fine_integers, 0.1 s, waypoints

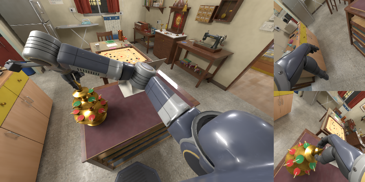R 545 96 1146, 1 1 -100, 100 -3 1, 25, tips 14 27 124, 24 66 125, 6 67 125, -10 41 57, -21 41 52. L 430 557 983, 0 0 -100, -100 -9 0, 96, tips 15 12 123, 21 -106 124, 4 -106 125, -13 -107 122, -28 -104 102. Base. Head -25 45. Camera 107 -31 1447, 64 -30 -71, -42 -91 0
54533,9607,114641,22493,21873,186,2486,1425,2679,12426,2424,6614,12504,643,6717,12535,-956,4112,5745,-2146,4091,5232,42962,55721,98267,23149,-21222,48,9600,1505,1199,12308,2110,-10567,12423,401,-10621,12530,-1254,-10690,12154,-2814,-10437,10222,0,0,0,-4349,7843

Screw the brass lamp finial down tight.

54461,9583,114571,16306,26858,-54,3071,1429,2312,12424,2443,7063,12487,633,7060,12533,-959,4101,5861,-2146,3989,5335,42956,55695,98293,23072,-21319,38,9600,1505,1199,12308,2110,-10567,12423,400,-10621,12530,-1254,-10690,12154,-2815,-10437,10222,-2,12,6,-4265,7857
